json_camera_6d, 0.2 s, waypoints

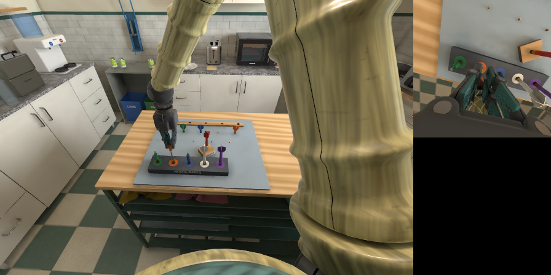R -152 18 712, 0 76 65, 100 2 -4, 12. Base. Head -23 41. Camera 635, 0 -75 -66
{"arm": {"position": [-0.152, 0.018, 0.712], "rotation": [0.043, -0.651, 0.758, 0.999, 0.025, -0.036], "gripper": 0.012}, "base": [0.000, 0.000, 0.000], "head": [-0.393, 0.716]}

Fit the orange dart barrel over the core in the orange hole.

{"arm": {"position": [-0.152, 0.026, 0.717], "rotation": [0.044, -0.651, 0.758, 0.999, 0.025, -0.036], "gripper": 0.000}, "base": [0.000, 0.000, 0.000], "head": [-0.393, 0.717]}
